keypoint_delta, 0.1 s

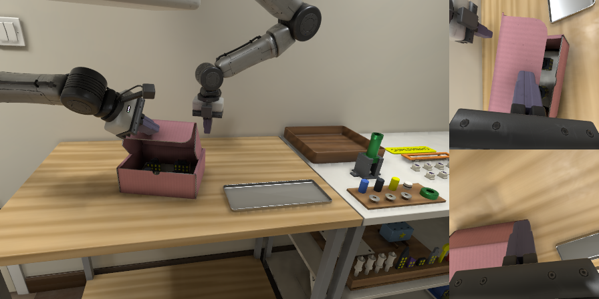R -40 306 840, 0 100 8, 100 0 -7, 0. L -173 237 626, 61 61 51, -5 66 -75, 0. Base. Camera 1239, 2 41 91, 100 -5 0

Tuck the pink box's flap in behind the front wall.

R464520521493500460502500460 L500501500500502498501496504 B500500500
